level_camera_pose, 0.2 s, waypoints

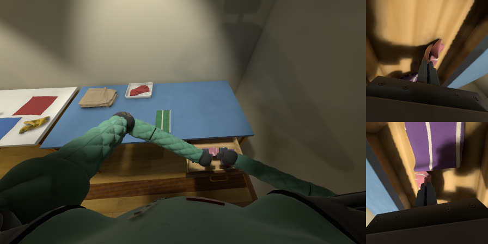R 277 893 379, -4 88 47, 6 47 -88, 3. L 181 894 373, 26 85 46, -6 -47 88, 3. Base. Camera 1667, 0 79 61, 100 0 0
R569723345496588547506547412003 L545723343526585546494453588003 B500500500

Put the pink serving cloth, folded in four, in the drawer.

R570726339497588547506547412000 L546727338526585547494453588000
